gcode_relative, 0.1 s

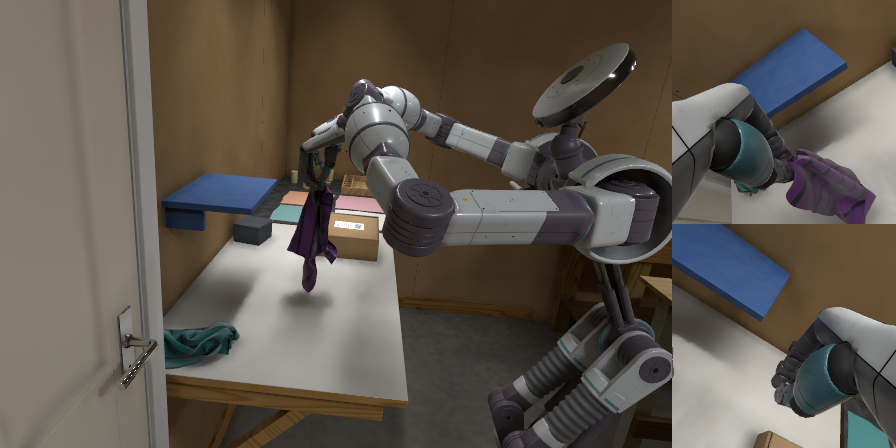R 753 -280 1205, 0 0 -100, 100 0 0, 0, tips 20 52 152, 31 66 154, 6 64 154. L 752 -45 1200, -1 1 -100, -100 0 1, 0, tips 18 -50 154, 25 -67 156, 6 -64 154. Base. Camera 635 1225 1509, 4 -95 -32, -100 -7 7

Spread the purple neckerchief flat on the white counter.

T1 G91 G1 X0.4 Y-1.2 Z-0.2
